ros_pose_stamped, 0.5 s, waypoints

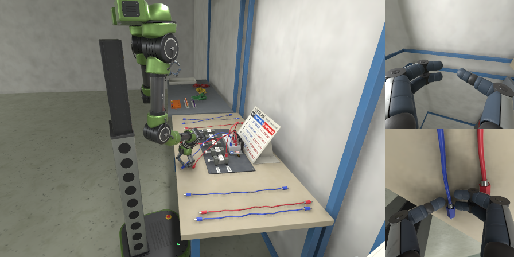R 242 -46 2, -5 -10 -99, 63 -78 5, 15, tips 0 -16 128, 12 15 130, -12 15 130. L 429 583 541, 96 -17 21, 22 3 -97, 24, tips 0 21 129, 12 -20 130, -12 -20 130. Base. Camera -149 -1193 804, 33 85 -40, 93 -36 0
right_pose: {position: {x: 0.2417, y: -0.0458, z: 0.0022}, orientation: {x: 0.941, y: 0.332, z: -0.041, w: 0.039}}
right_gripper: {position: 0.0145}
right_thumb: {thumb_x: 0.0000, thumb_y: -0.0164, thumb_z: 0.1283}
right_index: {index_x: 0.0115, index_y: 0.0151, index_z: 0.1300}
right_middle: {middle_x: -0.0115, middle_y: 0.0153, middle_z: 0.1299}
left_pose: {position: {x: 0.4288, y: 0.5825, z: 0.5412}, orientation: {x: -0.388, y: 0.493, z: -0.580, w: 0.520}}
left_gripper: {position: 0.0238}
left_thumb: {thumb_x: 0.0000, thumb_y: 0.0212, thumb_z: 0.1295}
left_index: {index_x: 0.0115, index_y: -0.0200, index_z: 0.1303}
left_middle: {middle_x: -0.0115, middle_y: -0.0195, middle_z: 0.1304}
base: {forward: 0.0000, left: 0.0000, turn_left: 0.000}

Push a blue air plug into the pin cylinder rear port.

right_pose: {position: {x: 0.2420, y: -0.0461, z: -0.0021}, orientation: {x: 0.942, y: 0.332, z: -0.040, w: 0.039}}
right_gripper: {position: 0.0000}
right_thumb: {thumb_x: 0.0000, thumb_y: -0.0094, thumb_z: 0.1292}
right_index: {index_x: 0.0115, index_y: 0.0063, index_z: 0.1306}
right_middle: {middle_x: -0.0115, middle_y: 0.0066, middle_z: 0.1309}
left_pose: {position: {x: 0.4281, y: 0.5825, z: 0.5414}, orientation: {x: -0.387, y: 0.493, z: -0.580, w: 0.520}}
left_gripper: {position: 0.0237}
left_thumb: {thumb_x: 0.0000, thumb_y: 0.0212, thumb_z: 0.1294}
left_index: {index_x: 0.0115, index_y: -0.0204, index_z: 0.1302}
left_middle: {middle_x: -0.0115, middle_y: -0.0197, middle_z: 0.1302}
base: {forward: 0.0000, left: -0.0001, turn_left: 0.000}
